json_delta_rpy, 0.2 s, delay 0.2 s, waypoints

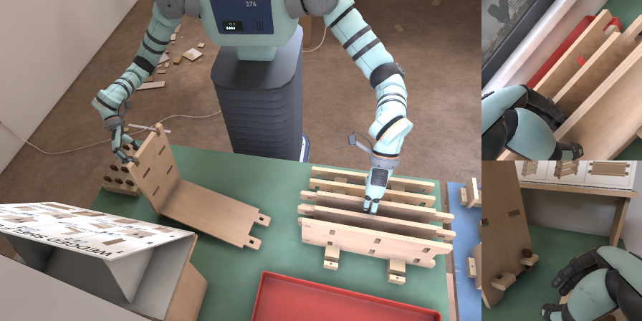R 502 -298 905, 11 66 -74, 99 -11 5, 20, tips 13 23 104, 18 56 105, 3 56 106. L 569 412 926, 0 0 -100, -100 4 0, 20, tips 13 -23 105, 18 -56 106, 3 -55 106. Base. Camera 991 298 1692, -53 -26 -81, -23 96 -15

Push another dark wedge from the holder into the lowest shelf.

{"right": {"position": {"x": -35.6, "y": -25.1, "z": -9.0}, "rotation": {"roll": 2.3, "pitch": 1.9, "yaw": 3.3}, "grip": 0.26, "thumb": {"thumb_x": 0.1, "thumb_y": 0.0, "thumb_z": 0.1}, "index": {"index_x": -0.2, "index_y": 0.6, "index_z": 0.2}, "middle": {"middle_x": 0.0, "middle_y": 0.8, "middle_z": 0.0}}, "left": {"position": {"x": -0.4, "y": -0.5, "z": -32.2}, "rotation": {"roll": 0.3, "pitch": -0.3, "yaw": 0.1}, "thumb": {"thumb_x": 0.2, "thumb_y": 0.2, "thumb_z": -0.4}, "middle": {"middle_x": 0.0, "middle_y": 0.0, "middle_z": -0.5}}, "base": {"forward": -0.3, "left": -0.8, "turn_left": 0.0}}
